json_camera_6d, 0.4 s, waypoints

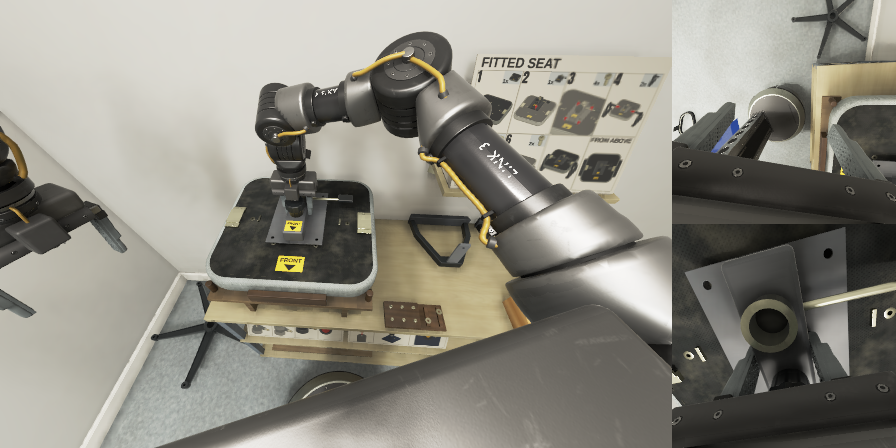R -106 -42 647, 0 65 76, 100 5 -4, 54. L -388 72 333, -9 74 66, 33 -61 72, 110. Base. Head -15 50. Camera 754, 0 -64 -77
{"right": {"position": [-0.106, -0.042, 0.647], "rotation": [0.060, -0.762, 0.645, 0.998, 0.046, -0.038], "gripper": 0.054}, "left": {"position": [-0.388, 0.072, 0.333], "rotation": [-0.939, -0.287, 0.191, 0.332, -0.605, 0.724], "gripper": 0.110}, "base": [0.000, 0.000, 0.000], "head": [-0.261, 0.872]}

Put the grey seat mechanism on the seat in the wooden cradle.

{"right": {"position": [-0.110, -0.044, 0.647], "rotation": [0.061, -0.764, 0.642, 0.998, 0.049, -0.036], "gripper": 0.044}, "left": {"position": [-0.386, 0.073, 0.331], "rotation": [-0.939, -0.288, 0.189, 0.332, -0.606, 0.723], "gripper": 0.110}, "base": [0.000, 0.000, 0.000], "head": [-0.262, 0.872]}
